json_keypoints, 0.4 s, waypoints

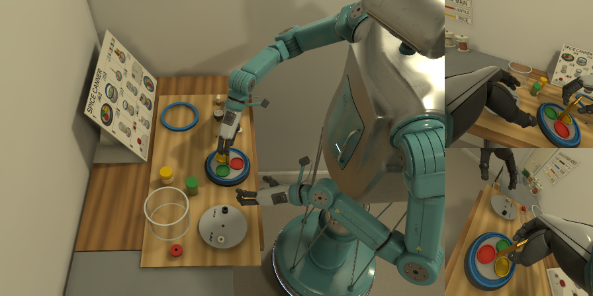R 443 -79 124, 4 2 -100, 49 87 4, 26, tips 15 27 124, 24 68 126, 7 68 125. L 376 93 152, 41 -71 -57, -86 -50 0, 80, tips 15 0 125, 21 -94 126, 4 -94 125. Base. Camera 478 749 1180, -1 -62 -79, -100 3 -1
{"right": {"points": [437.5, -81.0, 243.5, 431.5, -98.9, 122.7, 454.0, -58.7, 124.5], "thumb": [15.1, 26.6, 123.9], "index": [24.4, 67.9, 125.7], "middle": [6.7, 67.6, 125.0]}, "left": {"points": [326.7, 177.7, 220.8, 333.1, 67.8, 151.8, 419.2, 117.8, 152.0], "thumb": [15.4, 0.4, 124.7], "index": [21.2, -94.2, 125.7], "middle": [3.9, -94.2, 125.0]}, "base": [0.0, 0.0, 0.000]}

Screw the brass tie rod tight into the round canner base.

{"right": {"points": [444.9, -85.5, 244.5, 453.3, -98.5, 123.7, 439.6, -59.2, 125.7], "thumb": [15.1, 29.6, 123.9], "index": [23.4, 61.9, 124.7], "middle": [6.6, 63.6, 125.0]}, "left": {"points": [327.0, 178.1, 220.9, 333.4, 68.1, 151.9, 419.6, 118.2, 152.1], "thumb": [15.6, 0.5, 124.7], "index": [21.1, -94.4, 125.7], "middle": [3.9, -93.5, 125.0]}, "base": [0.0, -0.2, 0.000]}
